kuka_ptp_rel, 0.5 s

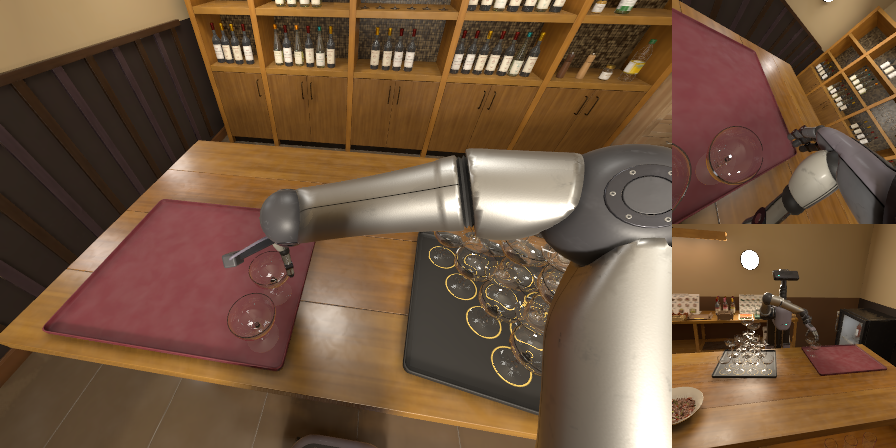R joints 130 8 67 107 -93 -52 77, 431 152 1096, 0 -1 -100, 89 45 0, 81, tips 13 -19 99, 18 97 99, 3 97 101, -11 98 98. Torso joints 826. Base. Camera 130 10 1500, 68 9 -72, 13 -99 0

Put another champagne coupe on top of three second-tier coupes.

PTP_REL {A1 -3.12, A2 -4.05, A3 0.00, A4 -3.24, A5 -1.42, A6 2.98, A7 -2.91}
